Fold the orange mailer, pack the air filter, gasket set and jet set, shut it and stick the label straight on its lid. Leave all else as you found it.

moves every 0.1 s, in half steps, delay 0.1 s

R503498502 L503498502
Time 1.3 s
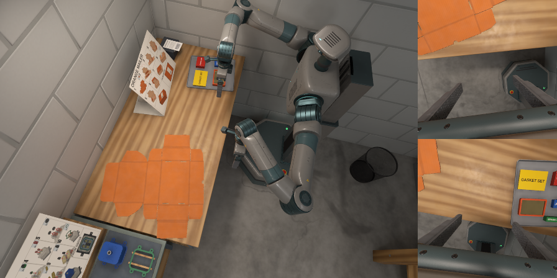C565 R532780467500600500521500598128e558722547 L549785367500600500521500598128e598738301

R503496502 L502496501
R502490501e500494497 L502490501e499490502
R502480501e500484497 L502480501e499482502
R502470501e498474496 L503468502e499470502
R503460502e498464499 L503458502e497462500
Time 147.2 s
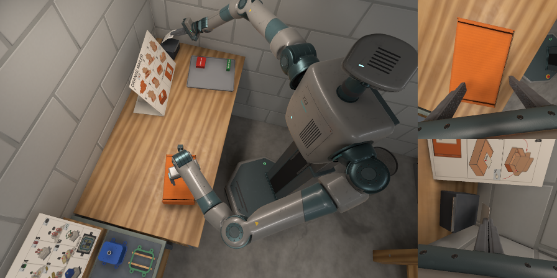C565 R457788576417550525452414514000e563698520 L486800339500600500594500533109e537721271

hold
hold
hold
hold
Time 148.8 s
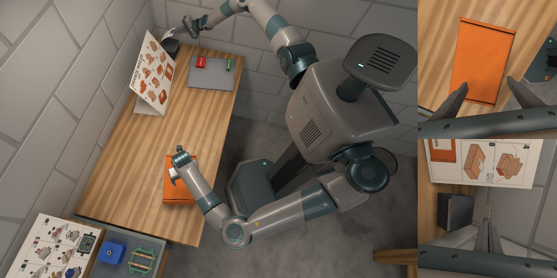C565 R458783572417550524452413514000e564689522 L486799338500600501593499536099e537721270

R553430392500494500500 L492484481504478498500
R547424377500494500500 L492486481502478497493
R535428366500492500500 L492488481502478497500
R523436356500492500500 L492488484502476497494
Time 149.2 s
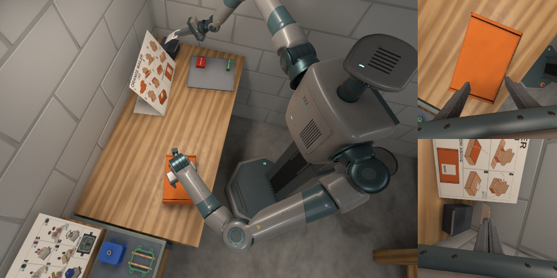C565 R466772555416550522452413512000e563667522 L484797335501600503588498548087e538720269

R513446349500492500500 L492488484503476500500
R505456342498492499500e485448483 L494488485503476500493
R501468339497492500500e483466487 L493490487503478500500
R499480338497492500500e482488491 L494490488504478498494
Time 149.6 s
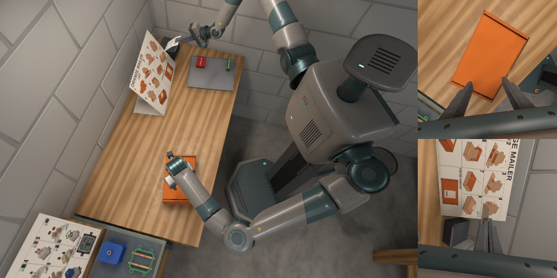C565 R468764531416550519451414511000e561653519 L482795333502600504580496559074e538720267

R499490338499492502500e484514498 L493492490502478497500
R498498339500492500500e489538504 L494492488502478497494
R498504339e490560510 L493490490504478498500
R498506339500494500500 L493492490503476500494
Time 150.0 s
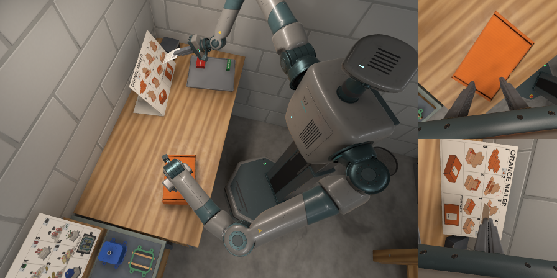C565 R468763505415550516451413509000e558653518 L481794331503600506572494569062e539720266

R502512340500494500500 L493494490503476500500
R504516341499494502500 L491496488501476498495
R505516342499494502500 L490496490504476498500
R508518342499494502500 L489496489504476498495
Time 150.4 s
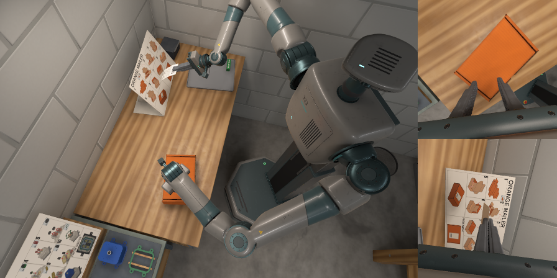C565 R467765478415550514450414508000e559670521 L479794330503600508562492578051e539720266

R508518342500492500500 L487498490504478498500
R511520339 L487500487502478497495
R511520339502492501500e494710422 L487500487502478497500
R513522336e481692404 L489500489503476500495e496498502
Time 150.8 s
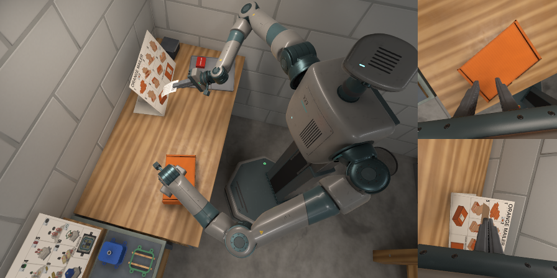C565 R469769453415551511450414507000e566707519 L477794328503599510551489585041e540721266

R516522338499494502500e473672391 L487500490503476500500
R521522339499494502500e472656380 L487500490503476500496
R524522342499494502500 L487500490504476498500
R524522342499494502500 L487500490504478498500
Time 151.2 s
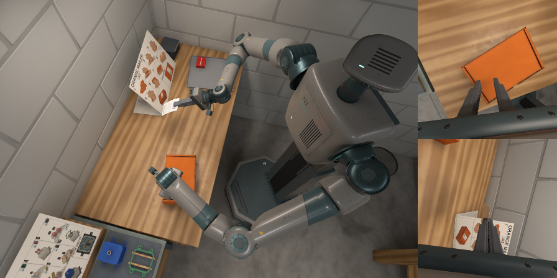C565 R471773427414550509450414505000e563738502 L474794327502599512539488591032e540721265

R524522342500494500500 L486502489504478498500
R524522342500494500500 L486504489501478498500
R527522341500494500500 L485506491501478498500
R528522342500494500500e480574356 L485508491501480498500
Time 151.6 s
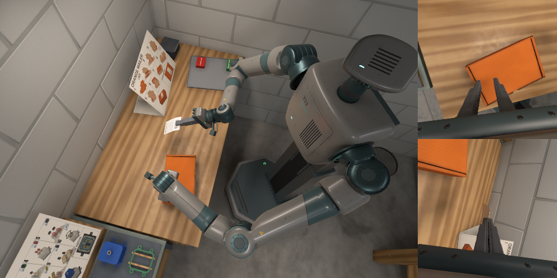C565 R474777401414550506450414504000e559758479 L471795325502599514527486595032e540721266

R528524342e483564355 L485508491503480500500
R527524344500494500500e484552357 L485508491503480500500
R523524349e489544360 L483508492503480500500
R522522357500494500500e492534370 L483510492503480500500
